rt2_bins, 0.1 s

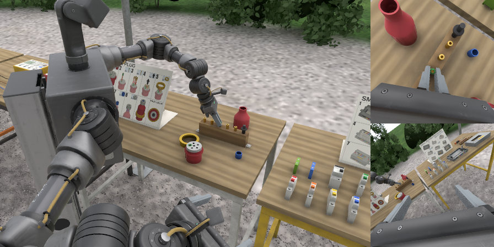R 279 -586 1196, 81 41 -42, 33 -91 -25, 110. L 620 129 944, 41 -22 -88, -48 -88 0, 13. Base. Camera 67 -942 1684, 29 80 -53, 94 -34 0

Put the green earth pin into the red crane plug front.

0 128 128 128 128 128 128 0 128 128 137 128 128 128 232 128 128 128
